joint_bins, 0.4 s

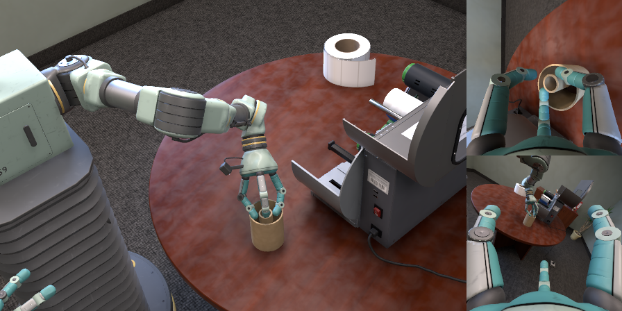R joints 106 45 -122 81 -3 77 140, 537 -109 346, -10 99 -7, 99 10 -1, 142, tips 0 -82 147, 71 41 147, -71 41 147. L joints 103 7 124 111 76 115 48, 483 410 121, 63 -38 -68, -74 -56 -37, 37, tips 0 29 147, 19 -11 144, -24 -14 147. Torso joints 302. Camera 1217 -121 1185, -61 39 -69, 61 78 -10

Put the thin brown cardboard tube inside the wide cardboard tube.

128 128 128 128 128 128 128 255 128 128 128 128 128 128 128 128 128 131 127 126 129 126 128 129 85 128 131 128 133 125 130 123 126 128 128
